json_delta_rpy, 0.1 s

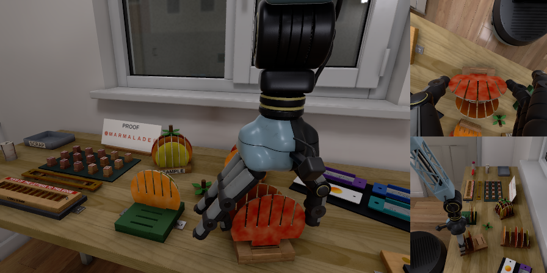R 386 -435 88, 0 0 -100, 3 100 0, 123, tips 0 -76 176, 30 115 165, 0 71 178, -30 111 168. Camera 87 -297 344, 93 -10 -34, -11 -99 0

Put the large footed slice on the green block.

{"arm": {"position": {"x": 0.0, "y": -0.2, "z": 16.1}, "grip": 0.71, "index": {"index_x": 0.0, "index_y": -1.7, "index_z": 0.9}}}
